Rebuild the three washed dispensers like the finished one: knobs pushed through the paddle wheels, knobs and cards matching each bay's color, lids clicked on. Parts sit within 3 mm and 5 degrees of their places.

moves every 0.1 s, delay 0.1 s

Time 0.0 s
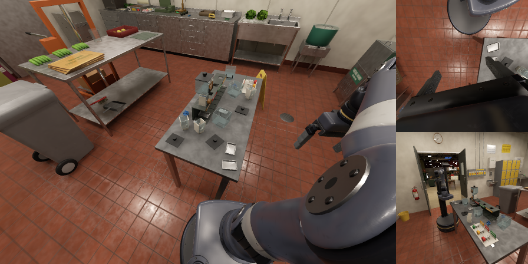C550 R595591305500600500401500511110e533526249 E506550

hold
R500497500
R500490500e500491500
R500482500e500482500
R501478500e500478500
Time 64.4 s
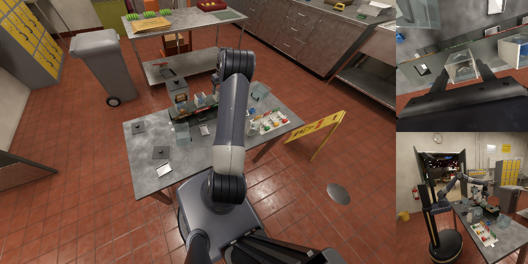C557 R537644422500600500409500459068e529556343 E476556

R505469497500496500473
R521476493500489500500
R538489490500482500500
R550502488500475500500
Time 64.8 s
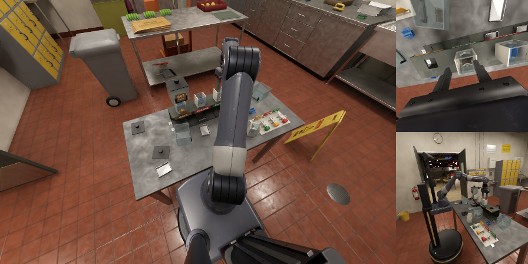C557 R543633420500600500414500449050e531553340 E476556

R555513488500469500500
R557521489500465499500
R555524492500465499500
R553527495501464499500
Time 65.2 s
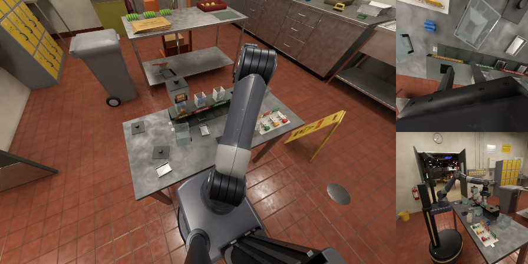C557 R566640415499600500446500416041e541554338 E476556

R551528496501463499500
R550529498500463499500
R550530501500464499500
R546531503500467499500
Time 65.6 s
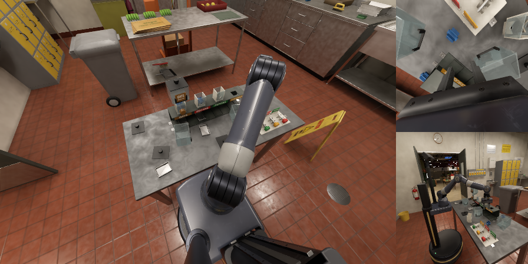C557 R589652414500600500497500400041e553562342 E476556

R540530504500472499500
R528530503500478500500
R515528502501485500500
R507523501
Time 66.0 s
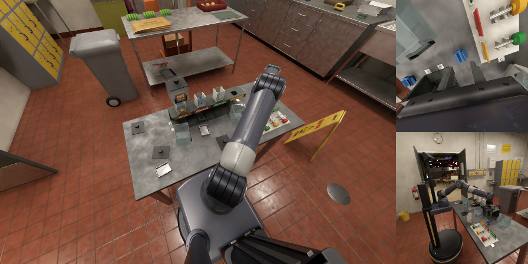C557 R603666415499600499535500406041e563578346 E476556

R502515500501498499500
R499507499
hold
R499499499
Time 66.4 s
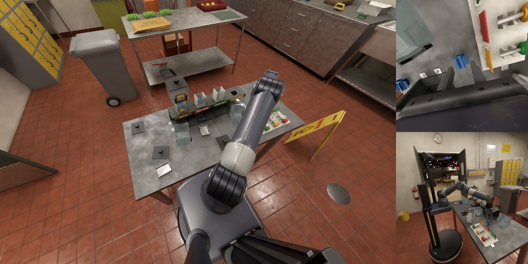C557 R605672415500600500538500408041e565582347 E476556

hold
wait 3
R498507500500496500500
R496515501500493500492
R497518501500495500500
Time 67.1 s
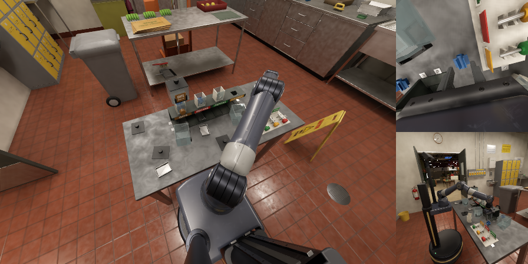C557 R604673415500600500540500408041e565582348 E476556

R499515500500498500500
R500509499
hold
hold
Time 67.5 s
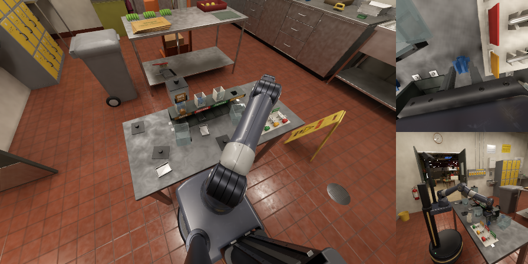C557 R604680416500600500545500411033e565586349 E476556

R499499499500500500486
hold
hold
hold
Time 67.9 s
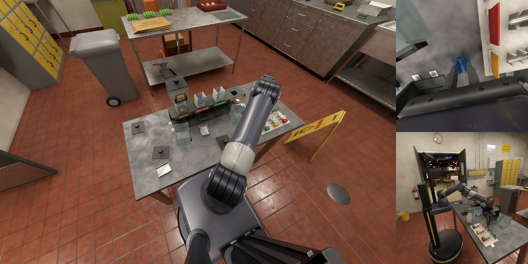C557 R604680416500600500545500411024e565586349 E476556

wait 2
R500490499
R499479499500502500500
R496465499500509499500
R490454500501516499500
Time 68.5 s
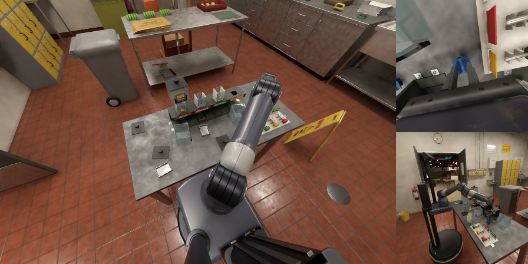C557 R603676416500600500544500410024e564584348 E476556

R482447500501522498500
R474445501500527498500
R465449501500530498500
R459454501500533498500
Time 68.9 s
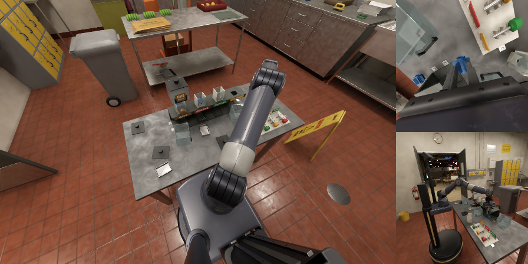C557 R596654417503600501514500401024e558570345 E476556

R453458502499535498500
R451462502499535498500
R449466503499535498500
R446469502498534498500
